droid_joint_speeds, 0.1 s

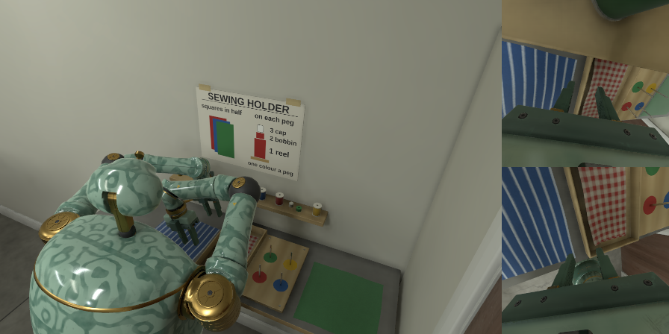R joints 120 -8 -106 94 -105 107 -117, 385 47 915, 0 -29 -96, 0 -96 29, 40. L joints 109 25 -100 87 127 -82 84, 554 49 914, 1 -28 -96, 1 -96 28, 40. Torso joints 237. Base. Camera -267 -500 1749, 76 36 -53, 43 -90 1

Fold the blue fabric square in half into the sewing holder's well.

[0.01, -0.01, 0.01, 0.01, 0.01, 0.01, 0.01, 0.64, 0.01, 0.01, 0.01, 0.00, 0.01, -0.01, 0.00, 0.64, 0.000, 0.000, 0.000, 0.00]
